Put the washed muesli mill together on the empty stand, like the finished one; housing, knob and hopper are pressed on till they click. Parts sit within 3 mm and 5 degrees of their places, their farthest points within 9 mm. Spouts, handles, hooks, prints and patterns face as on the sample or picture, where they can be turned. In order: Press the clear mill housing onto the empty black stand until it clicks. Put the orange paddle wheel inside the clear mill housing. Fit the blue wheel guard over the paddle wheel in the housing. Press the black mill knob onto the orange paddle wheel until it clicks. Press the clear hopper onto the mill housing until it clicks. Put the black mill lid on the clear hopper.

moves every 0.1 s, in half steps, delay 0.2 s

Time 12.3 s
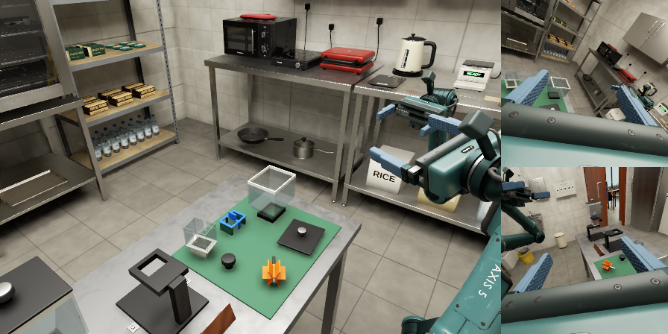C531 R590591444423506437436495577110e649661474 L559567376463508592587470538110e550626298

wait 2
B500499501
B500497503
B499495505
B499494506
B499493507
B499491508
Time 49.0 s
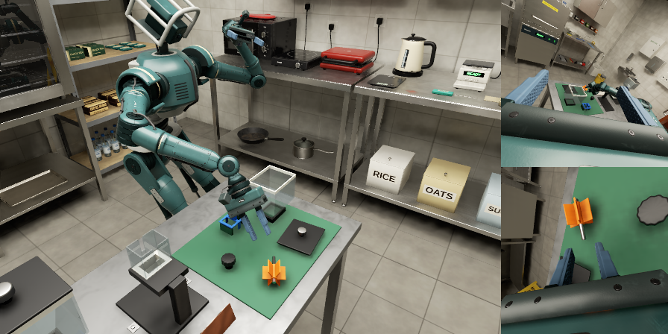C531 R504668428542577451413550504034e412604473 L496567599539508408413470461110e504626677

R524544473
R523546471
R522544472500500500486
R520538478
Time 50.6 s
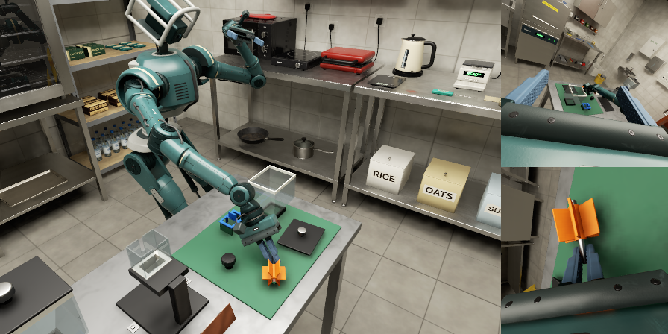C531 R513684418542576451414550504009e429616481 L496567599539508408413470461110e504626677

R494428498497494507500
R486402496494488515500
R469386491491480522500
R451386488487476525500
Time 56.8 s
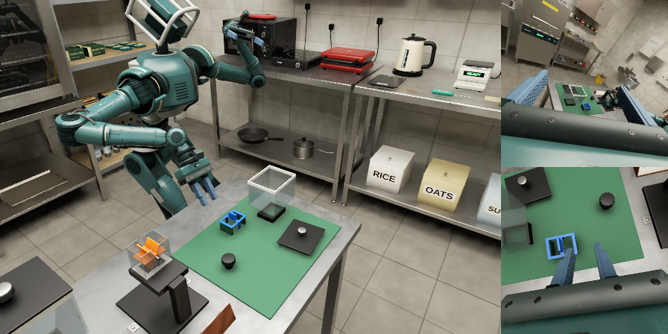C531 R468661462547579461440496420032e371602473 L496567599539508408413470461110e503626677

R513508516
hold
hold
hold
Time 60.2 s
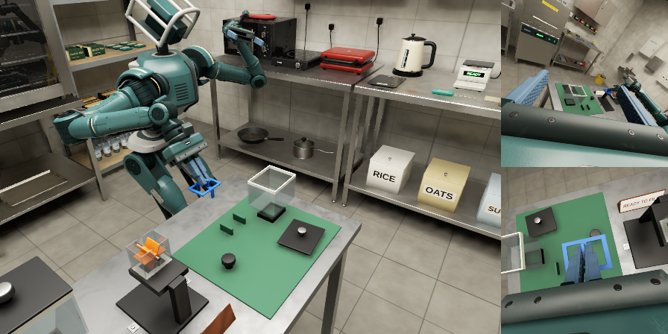C531 R462627435550578463440500420005e364603475 L496567599539508408413470461110e504626677

R431472395500500500500
R431480395
R431490400
R438500409
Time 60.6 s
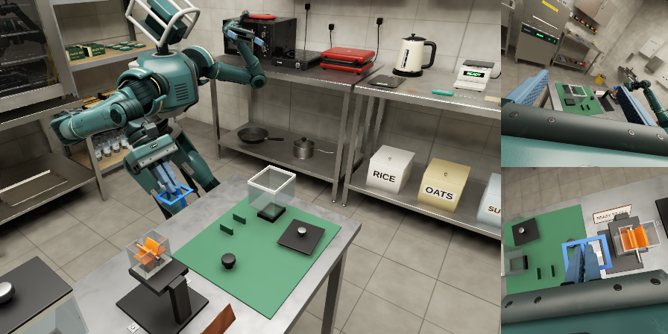C531 R447619412551578463440501420005e364603475 L496567599539508408413470461110e504626677

R454508433
R474514459
R489510480
hold
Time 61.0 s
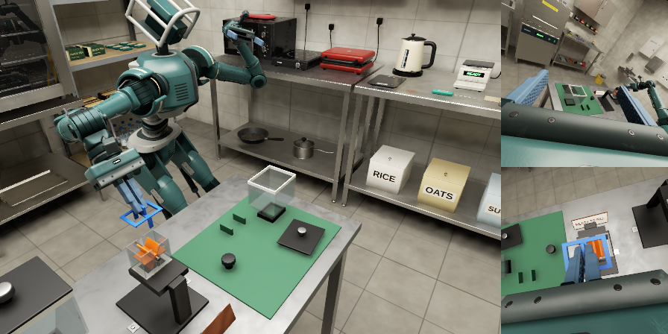C531 R435619395550578463440501420005e368601474 L496567599539508408413470461110e504626677

hold
hold
R511504494
R522508488498502499500
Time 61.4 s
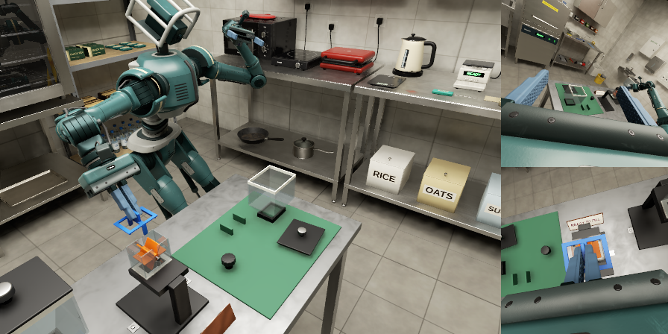C531 R434620393550578463440500420005e368601474 L496567599539508408413470461110e504626677

R522512488
R516518492
R508524497
R503530499
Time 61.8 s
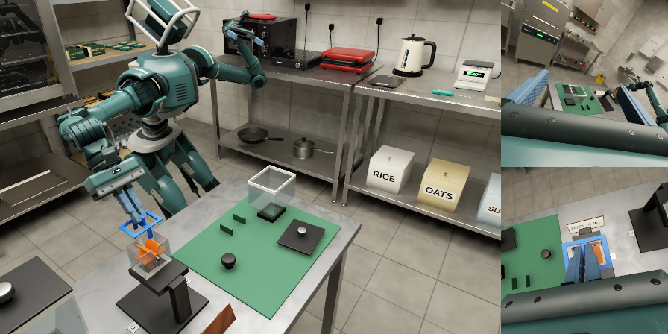C531 R438622391550578462439500420005e372600473 L496567599539508408413470461110e504626677

R500536500
R498540499
R498538499
R500528500
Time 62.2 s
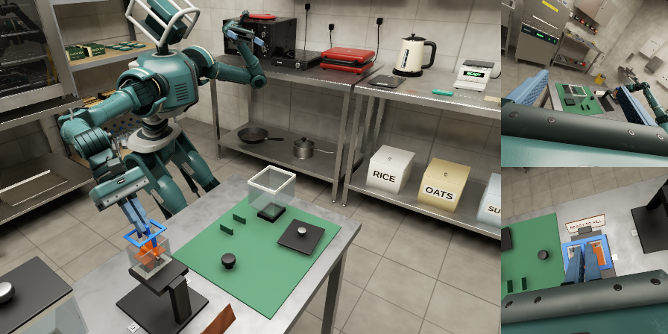C531 R439630390550578461439500420005e370601473 L496567599539508408413470461110e504626677

R500516500
hold
hold
R500500500
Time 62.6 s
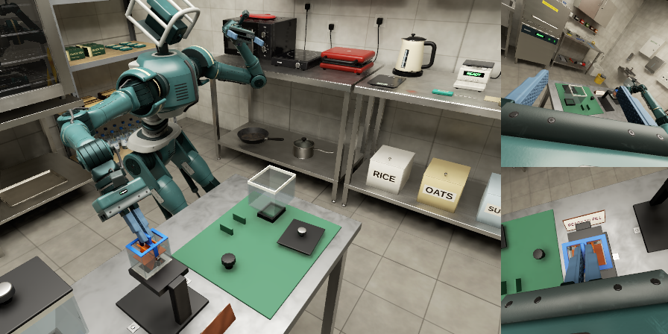C531 R439634391550578462439500420005e370601474 L496567599539508408413470461110e504626677

hold
hold
hold
R500500500500500500513
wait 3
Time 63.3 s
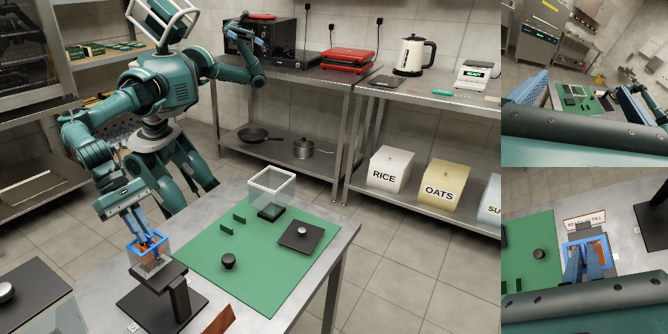C531 R439634391550578462439500420017e370601474 L496567599539508408413470461110e504626677

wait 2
R493490506
R486478512
R484468522
R491462531500500500540
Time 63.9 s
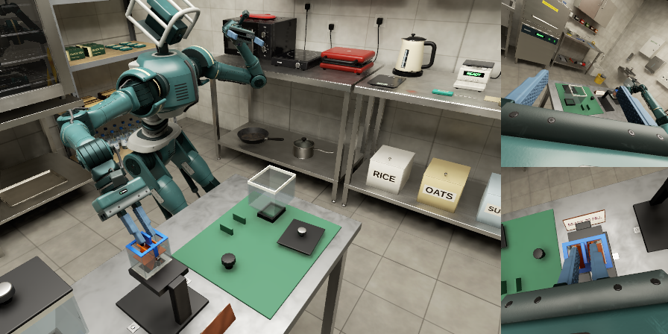C531 R438633391550578462439500420018e368602474 L496567599539508408413470461110e504626677

R517466548500502500540
R546476567500502500540
R565498579498504499535
R570522581499504497500
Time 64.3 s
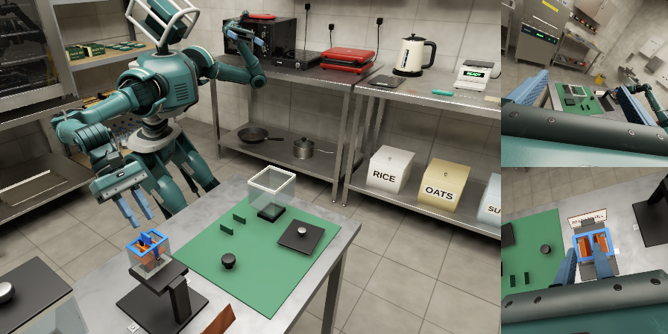C531 R439625400550577461439500421035e363603476 L496567599539508408413470461110e504626677

R571548575499504497500
R568568565499506497500
R564582555499506497500
R557592545499506497500
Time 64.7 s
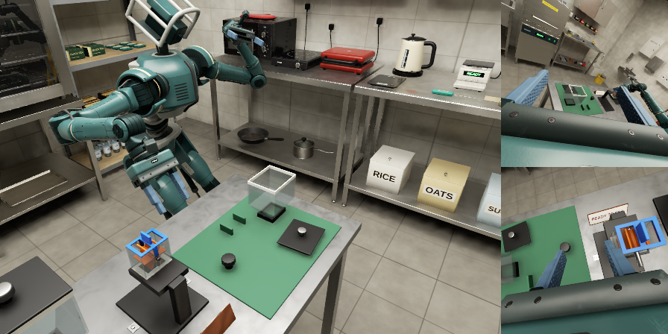C531 R454632417549576458436499423066e363603476 L496567599539508408413470461110e504626677

R551600534501506498500
R548604526501504498500
R541600515498504499500
R534590508498504499500
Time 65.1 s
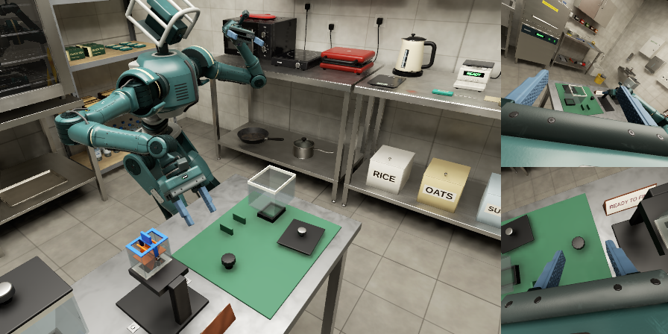C531 R467653427549575456433500426066e370603473 L496567599539508408413470461110e504626677

R523568501
R512542496e526500494
R504520495
hold
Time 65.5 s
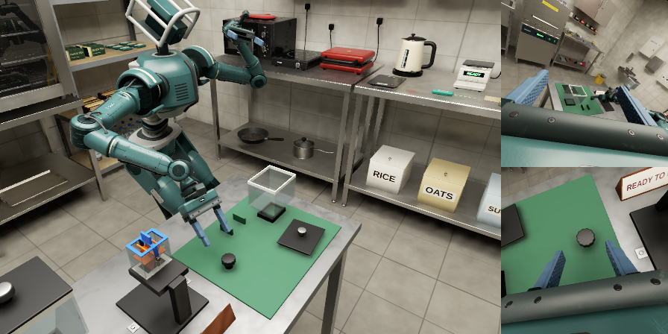C531 R473671428548575454431500427066e379604471 L496567599539508408413470461110e504626677

hold
hold
R500498500
hold
R504506495
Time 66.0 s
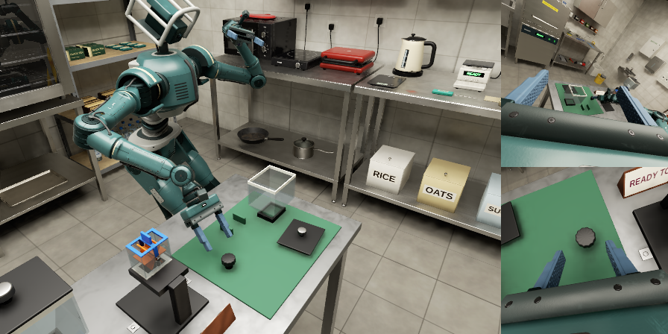C531 R474672427548575454431500427066e380604471 L496567599539508408413470461110e504626677

R511518485
R516532476
R524542473
R528544475500500500486
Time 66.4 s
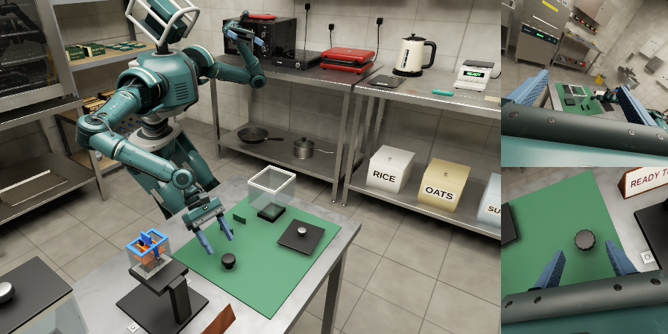C531 R476676424548575454431500427066e384605471 L496567599539508408413470461110e504626677

R527540477e553508498
R518528484
R508510492
hold
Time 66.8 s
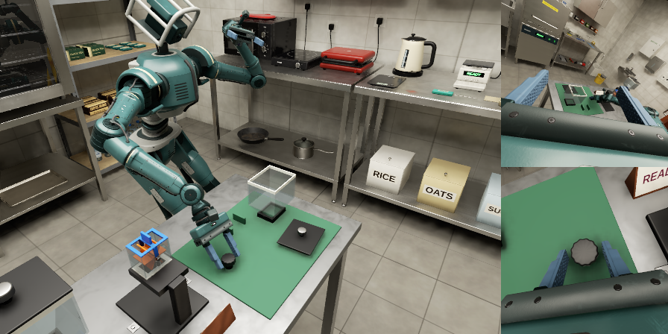C531 R481684419548575454431500427052e394607470 L496567599539508408413470461110e504626677

R500498500
R500498500500500500478
hold
R500500500
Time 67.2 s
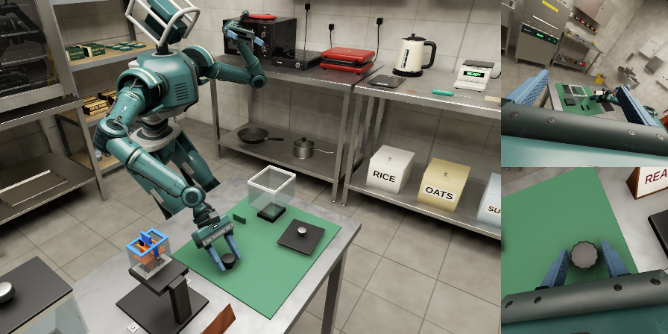C531 R481685419548575454431500427049e394608470 L496567599539508408413470461110e504626677

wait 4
R500500500500500500490
hold
hold
hold
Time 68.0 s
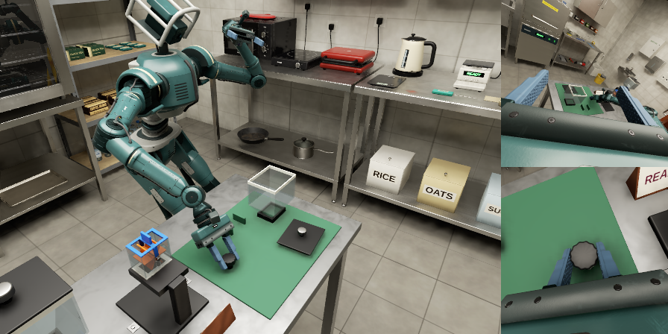C531 R481685419548575454431500427037e394608470 L496567599539508408413470461110e504626677

hold
R500484500
R500464500
R496432500
R491404501503502499500
R480394500513512495500
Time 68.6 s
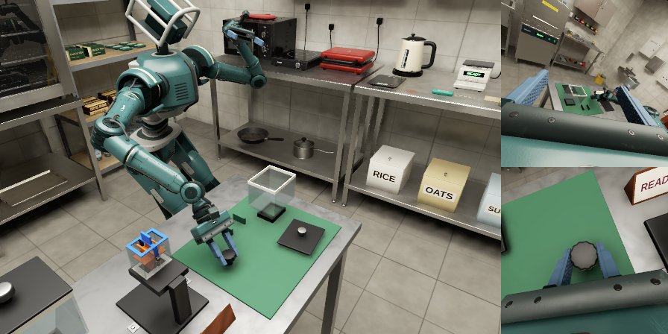C531 R481676419548575454431500427037e390605470 L496567599539508408413470461110e504626677

R469400502524524490500
R460416503535536489500
R458434502543544485500
R457448504546548482500
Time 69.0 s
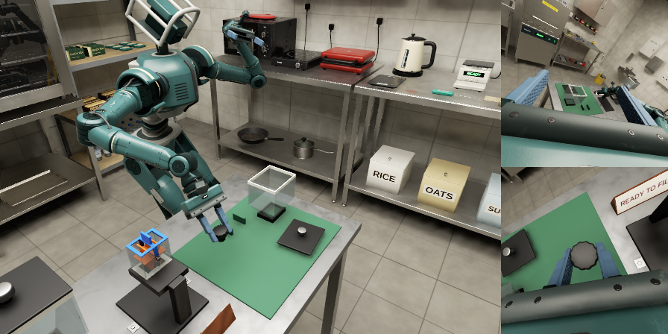C531 R474655420546579459420516442037e381601471 L496567599539508408413470461110e504626677

R454458502546548482500
R451464503546546484500
R453470504546546484500
R454476502546548484500
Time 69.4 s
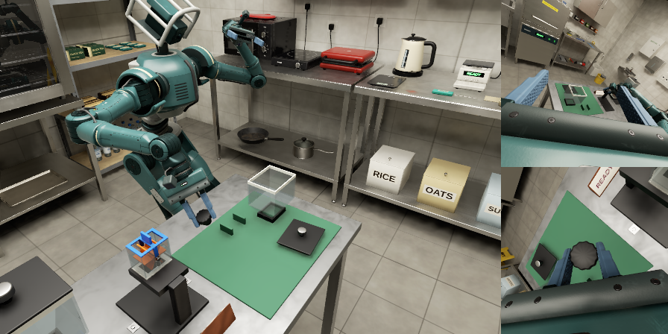C531 R464645420544585473410541483037e374601472 L496567599539508408413470461110e504626677

R454478502546548484500
R454482502546546482500
R454486502544546484500
R454488500544546484500
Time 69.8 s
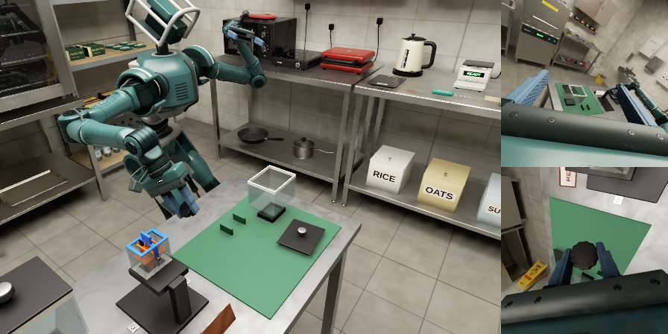C531 R454640421548587487419549531037e368601474 L496567599539508408413470461110e504626677

R454490500546546484500e472512510
R452492500546546484500e471516512
R453492498546546484500e470516514 Le501498498
R455494499546546482500
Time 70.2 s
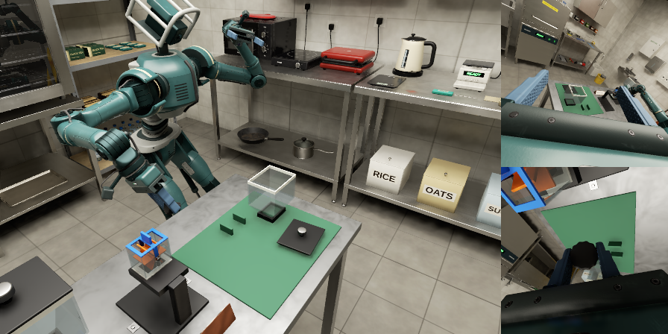C531 R443637421556583498444540572037e362604477 L496567599539508408413470461110e504626677

R456496497546546482500
R452500495546546484500
R451500493546546484500
R449502492546548484500e467518521
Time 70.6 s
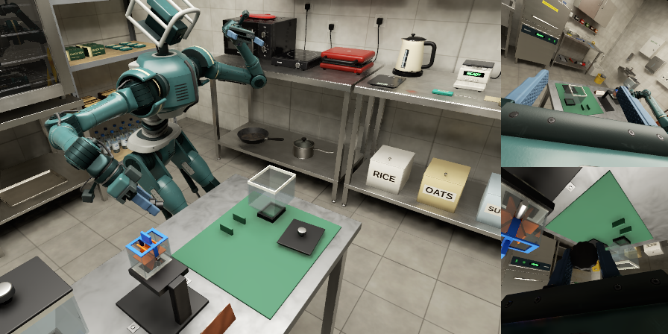C531 R432636420568573504483510598037e355606480 L496567599539508408413470461110e504626677

R450502490544546484500
R449504487544546484500
R447510482546546484500
R446514478544546484500
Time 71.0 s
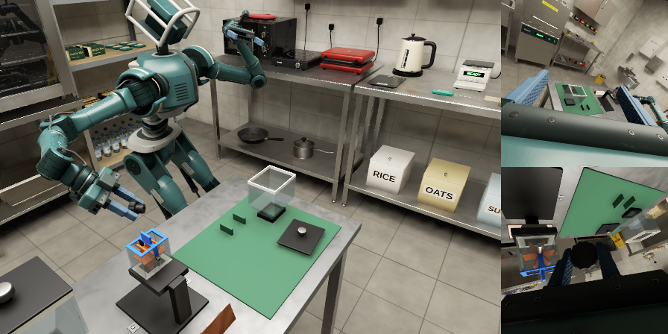C531 R420637418578562502517476595037e348610485 L496567599539508408413470461110e504626677

R450516470544544484500
R467518460538542486500e503512497
R488518452533536488500
R509512458525526491500
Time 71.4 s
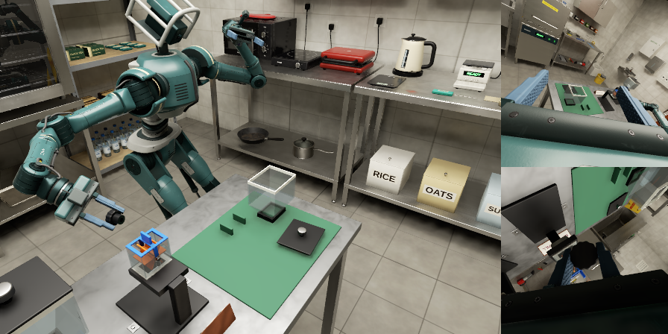C531 R412641412584554494539448576037e345612487 L496567599539508408413470461110e504626677

R519506471518518494500
R515500485508510497500
hold
hold
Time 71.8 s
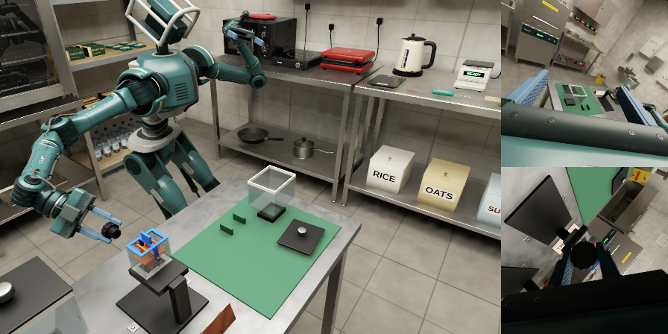C531 R414642405586551489546435561037e350611484 L496567599539508408413470461110e504626677

hold
R510510508
R516520513
R521526511
R525524508
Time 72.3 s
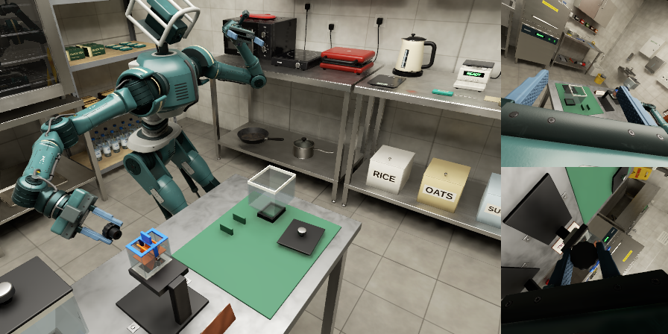C531 R416644406586550489546436561037e349611484 L496567599539508408413470461110e504626677

R527514498
R524504488
R526500480
R529500477
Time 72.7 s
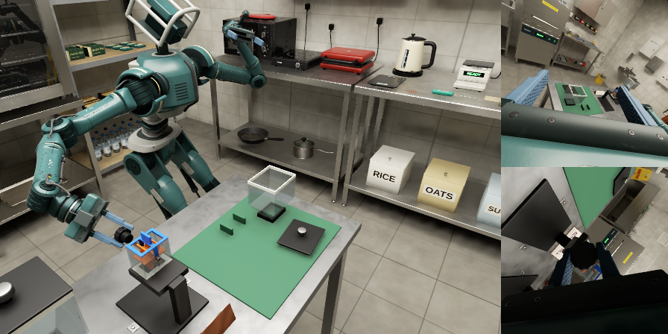C531 R421648406586550489546435561037e351611483 L496567599539508408413470461110e504626677

R528500479
R523500481
R514498488
hold
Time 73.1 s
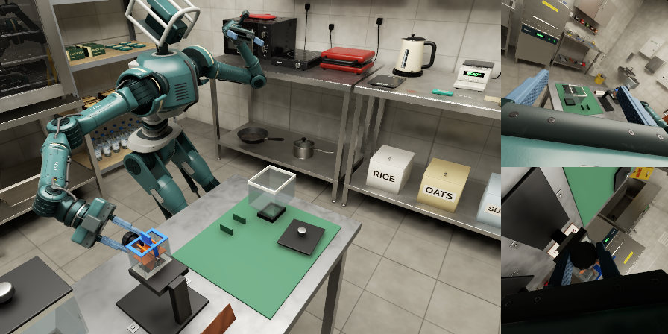C531 R427648401586551489546436561037e358608478 L496567599539508408413470461110e504626677

hold
hold
R512500492
R523500486
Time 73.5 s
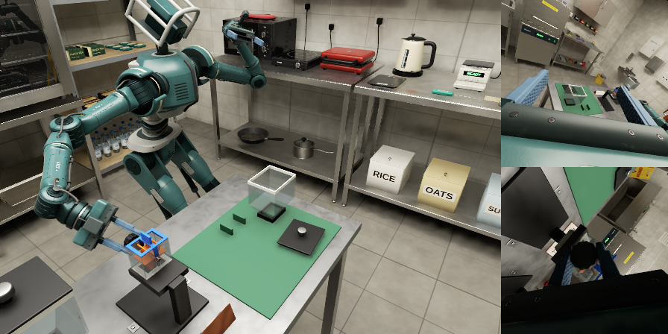C531 R427648401586551489546436561037e359608478 L496567599539508408413470461110e504626677

R533498479
R539498473
R539498473
hold
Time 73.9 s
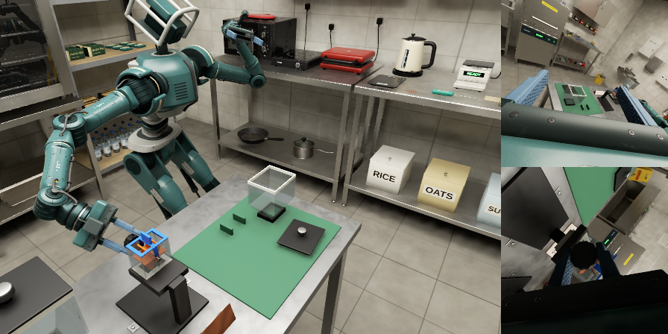C531 R427648400585552492545435561037e364606476 L495566600539507408413470461110e504626677

hold
hold
R523498486
R511498494e475504507
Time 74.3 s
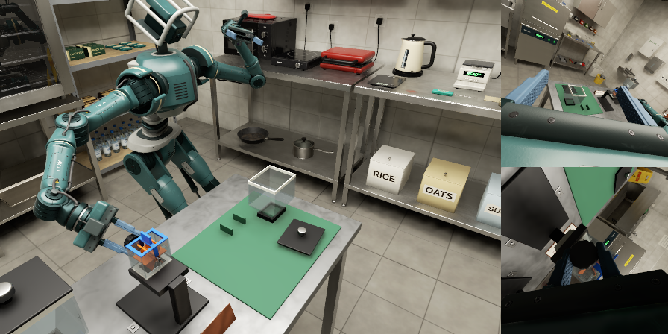C531 R428648400585552492545435561037e365605475 L495567600539507408413470461110e504626677

R504498500e475500509
R504498502497504497515
R504498502
hold
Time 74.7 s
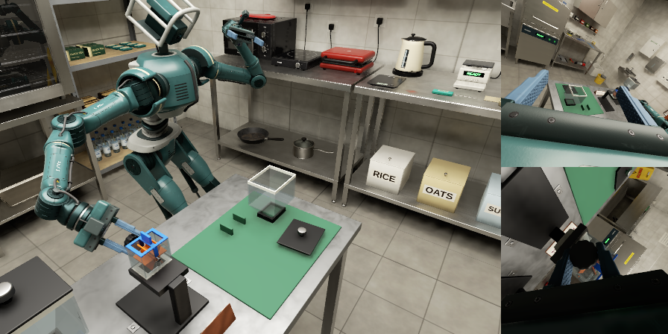C531 R428648400585551489546436561040e361606477 L496567599539508408413470461110e504626677

R497500501500500500500
hold
hold
hold
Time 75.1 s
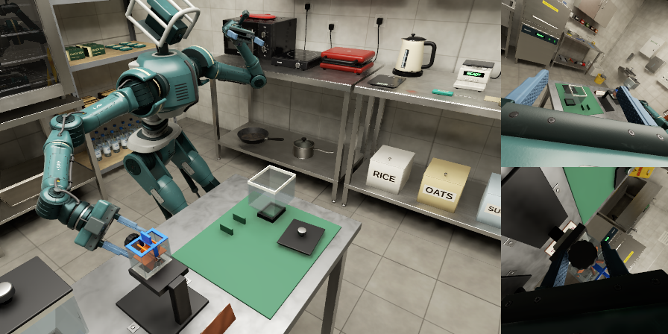C531 R428647400586550489546436561052e360606477 L496567599539508408413470461110e504626677

hold
R486492503
R470482505
R459466511499498502500
R464452520498494506540
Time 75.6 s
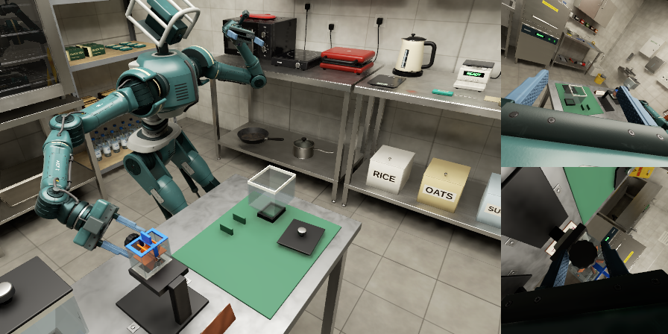C531 R426646401586550489546436561052e357606479 L496567599539508408413470461110e504626677

R494442541495486513540
R528438562490478520540
R556446578485472526540e489490506
R570460588482466532539e507492494
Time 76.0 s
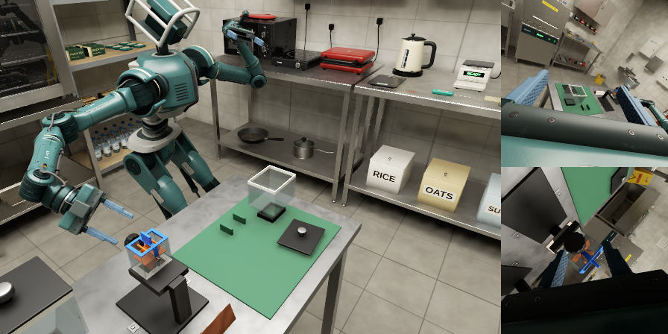C531 R422635408583556493545441567066e351605482 L496567599539508408413470461110e504626677

R578470589481462535500e527490483
R582478590480460537500
R582484588479456541500
R580488588478454543500
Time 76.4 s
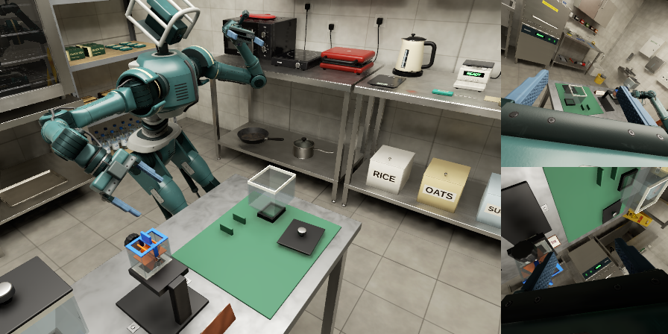C531 R438627427566575504537463585102e355603480 L496567599539508408413470461110e504626677

R581490586478454543500
R578494582477454545500
R577496580477452545500
R580496579477452545500e628474488
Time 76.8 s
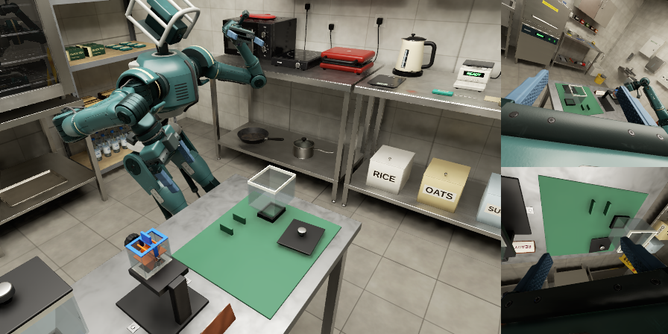C531 R455624446536593507513488598110e376600472 L496567599539508408413470461110e504626677

R581498577475454544500e636474500
R582500578475452544500e641466515
R584506578478452543500e634448532
R587506577478454543500e632432553
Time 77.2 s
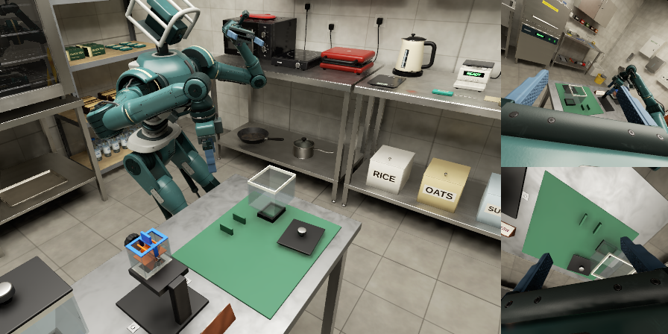C531 R473623463502600495478506597110e406594472 L496567599539508408413470461110e504626677

R588510576477456540500e634430573
R590518576478458538500e630440593
R587530573481462535500e626460609
R584540568482464532500e617492614
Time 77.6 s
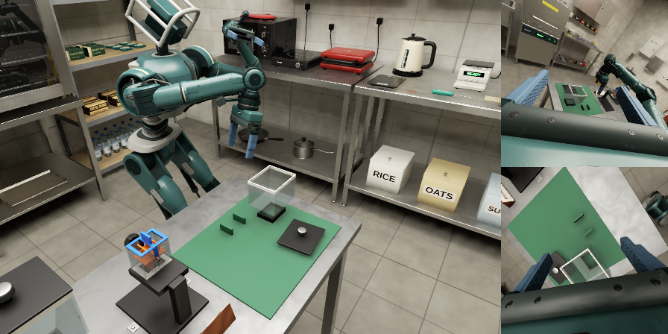C531 R492625480475593473444509582110e435579487 L496567599539508408413470461110e504626677

R570558551485468526500
R551572534486474522500
R527568513491484516500
R508550501494490508500
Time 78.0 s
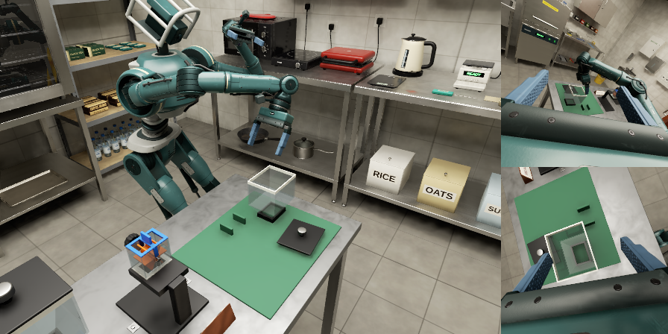C531 R509636492463581454424502565110e457584508 L496567599539508408413470461110e504626677

R499528497
R498510499500498500500
hold
hold
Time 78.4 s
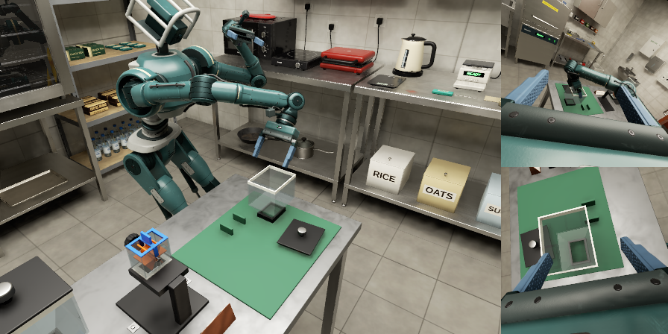C531 R511645493461576448420500560110e459588510 L496567599539508408413470461110e504626677

B501500500
B508498500
B519495500
B526493499
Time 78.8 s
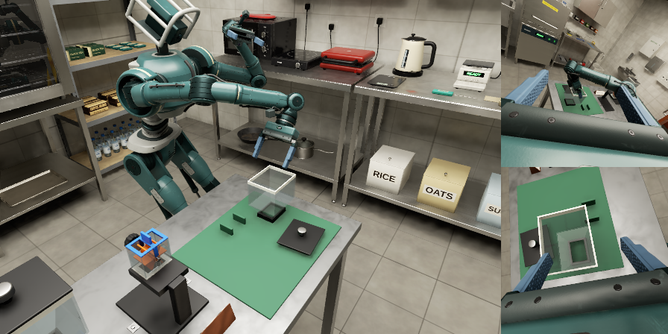C531 R511644493462577448420500560110e460588510 L496567598539508408413470461110e505626676

B520494499
hold
hold
hold
